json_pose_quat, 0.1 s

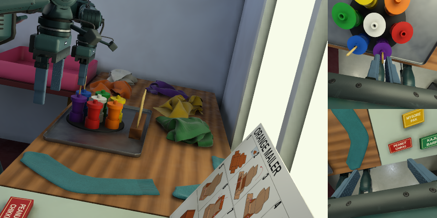R 378 -381 1033, 0 0 -100, 0 -100 0, 110. L 345 170 930, -1 0 -100, 2 -100 0, 14. Base. Camera 610 -1281 1292, 2 96 -27, 98 3 18
{"right": {"position": [0.378, -0.381, 1.033], "rotation": [0.000, 1.000, 0.000, 0.000], "gripper": 0.110}, "left": {"position": [0.345, 0.170, 0.930], "rotation": [0.001, 1.000, 0.008, -0.003], "gripper": 0.014}, "base": [0.000, 0.000, 0.000]}

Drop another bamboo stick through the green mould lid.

{"left": {"position": [0.349, 0.171, 0.955], "rotation": [0.001, 1.000, 0.008, -0.002], "gripper": 0.019}}
